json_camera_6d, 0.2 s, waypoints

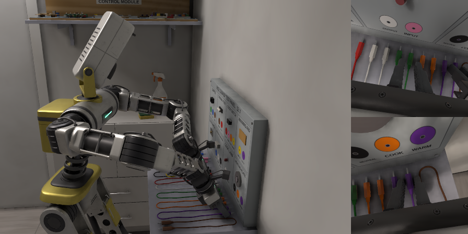R 173 330 1098, 56 76 33, 11 32 -94, 20. L 142 255 1204, 56 76 32, 10 32 -94, 20. Base. Camera 685, 1 -95 -32
{"right": {"position": [0.173, 0.330, 1.098], "rotation": [0.820, -0.564, -0.096, 0.111, 0.321, -0.941], "gripper": 0.020}, "left": {"position": [0.142, 0.255, 1.204], "rotation": [0.820, -0.563, -0.104, 0.102, 0.323, -0.941], "gripper": 0.020}, "base": [0.000, 0.000, 0.000]}

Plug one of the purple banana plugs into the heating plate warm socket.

{"right": {"position": [0.173, 0.332, 1.099], "rotation": [0.820, -0.565, -0.096, 0.111, 0.321, -0.940], "gripper": 0.000}, "left": {"position": [0.142, 0.255, 1.204], "rotation": [0.820, -0.563, -0.104, 0.103, 0.323, -0.941], "gripper": 0.020}, "base": [0.000, 0.000, 0.000]}
